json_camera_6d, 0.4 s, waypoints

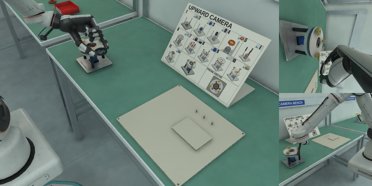R -174 -191 1065, 67 74 2, 60 -56 57, 32, tips 19 30 177, 21 102 178, 9 64 92, -15 60 82, -31 59 74. Camera 720, 0 -73 -68
{"arm": {"position": [-0.174, -0.191, 1.065], "rotation": [-0.437, 0.368, 0.821, 0.601, -0.560, 0.571], "gripper": 0.032, "thumb": [0.019, 0.030, 0.177], "index": [0.021, 0.102, 0.178], "middle": [0.009, 0.064, 0.092], "ring": [-0.015, 0.060, 0.082], "little": [-0.031, 0.059, 0.074]}}

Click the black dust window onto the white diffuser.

{"arm": {"position": [-0.223, -0.256, 1.112], "rotation": [-0.494, 0.418, 0.762, 0.458, -0.620, 0.637], "gripper": 0.016, "thumb": [0.019, 0.037, 0.176], "index": [0.022, 0.096, 0.177], "middle": [0.009, 0.064, 0.091], "ring": [-0.015, 0.059, 0.082], "little": [-0.030, 0.058, 0.074]}}
